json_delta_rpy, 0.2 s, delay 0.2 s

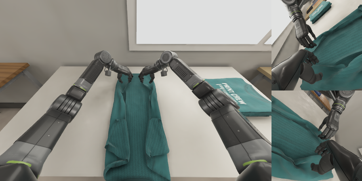R 626 -77 849, 8 0 -100, 20 98 2, 40, tips 15 21 124, 21 75 125, 4 76 125, -12 75 122, -27 77 109. L 630 73 848, 8 -1 -100, -21 98 -2, 38, tips 15 -21 124, 21 -73 125, 4 -75 125, -12 -75 122, -27 -77 109. Base. Head 0 42. Camera 131 0 1308, 66 0 -75, 0 -100 0

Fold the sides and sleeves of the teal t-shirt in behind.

{"right": {"position": {"x": -0.7, "y": 0.2, "z": -9.0}, "grip": 0.42}, "left": {"position": {"x": -0.5, "y": -0.1, "z": -8.2}, "rotation": {"roll": 0.5, "pitch": 0.1, "yaw": -0.5}, "grip": 0.41, "middle": {"middle_x": 0.0, "middle_y": -1.0, "middle_z": -0.1}}}
